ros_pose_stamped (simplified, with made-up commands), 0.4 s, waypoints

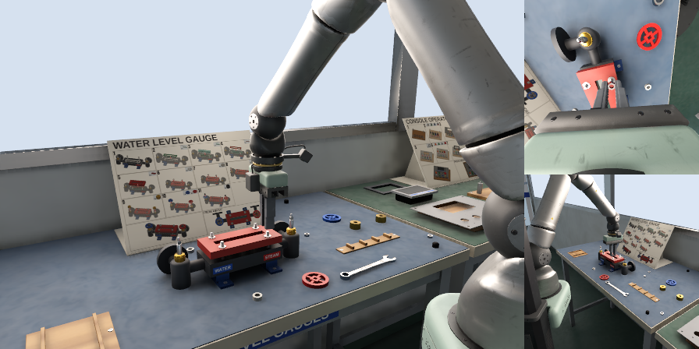R 406 -304 962, 0 0 -100, -48 88 0, 12. Camera 321 472 1262, 12 -96 -24, -99 -12 0
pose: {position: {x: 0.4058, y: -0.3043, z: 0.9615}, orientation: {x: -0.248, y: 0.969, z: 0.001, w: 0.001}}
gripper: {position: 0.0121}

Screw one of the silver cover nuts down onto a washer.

pose: {position: {x: 0.4064, y: -0.3053, z: 0.9502}, orientation: {x: -0.248, y: 0.969, z: 0.000, w: 0.002}}
gripper: {position: 0.0001}
